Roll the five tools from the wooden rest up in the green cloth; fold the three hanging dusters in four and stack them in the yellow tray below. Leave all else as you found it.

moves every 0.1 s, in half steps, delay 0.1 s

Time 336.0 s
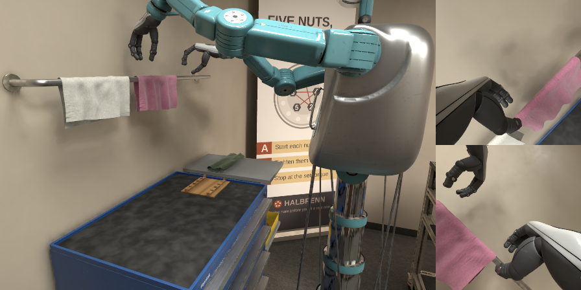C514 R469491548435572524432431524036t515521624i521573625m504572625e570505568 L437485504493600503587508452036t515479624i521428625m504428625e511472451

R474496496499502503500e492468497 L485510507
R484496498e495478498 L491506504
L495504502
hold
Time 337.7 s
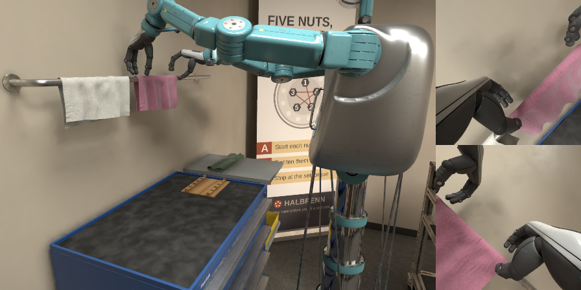C514 R457499549435572525433430526036t515521624i521573625m504572625e568495567 L434497506493600503587507452036t515479624i521428625m504428625e510478451

R486514504e497492493 L497520499
R490510502e495490494 L499512498
R494506501e496490495 L500508500
L500504500
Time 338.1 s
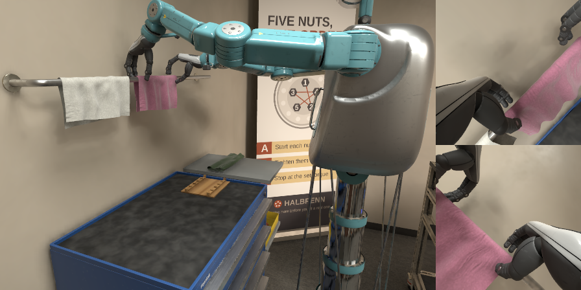C514 R455501550435572525433430526036t515521624i521573625m504572625e567493566 L433500506493600503587507452036t515479624i521428625m504428625e510480450

hold
hold
hold
Rt500502500i500498500m500497500 Lt500497500i500503500m500503500
Rt500504500i500496500m500495500 Lt500494500i500505500m500505500
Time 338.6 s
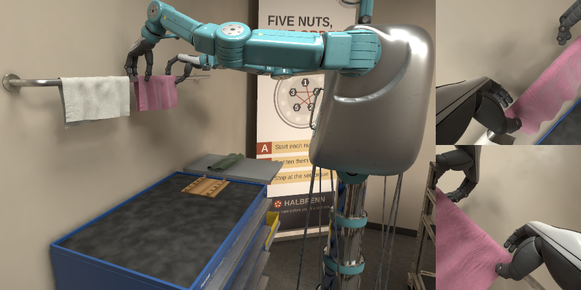C514 R455501550435572524433430526036t515521624i521572625m504572625e567493566 L433501506494600503587507452036t515479624i521428625m504428625e510481450

Ri500496500 Lm500505500
Rt500504500i500496500m500495500 Lt500495500i500505500m500505500
Ri500496500m500495500 Lt500496500i500505500m500505500
Rt500503500i500496500m500495500 Lt500496500i500505500m500505500
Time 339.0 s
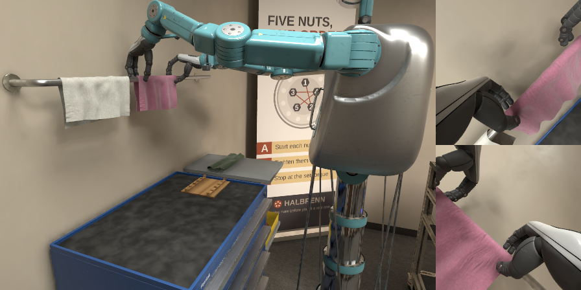C514 R455501550435572524433430526026t515526624i521567625m504565625e567493566 L433501506494600503587507452023t515472624i521434625m504434625e510481450

Rt500503500i500496500m500495500 Lt500496500i500505500m500505500
Rt500503500i500496500m500495500 Lt500496500i500505500m500505500
Rt500503500i500496500m500495500 Lt500495500i500505500m500505500
Rt500504500i500495500m500494499 L500502500499500498500t500494500i500506500m500506500
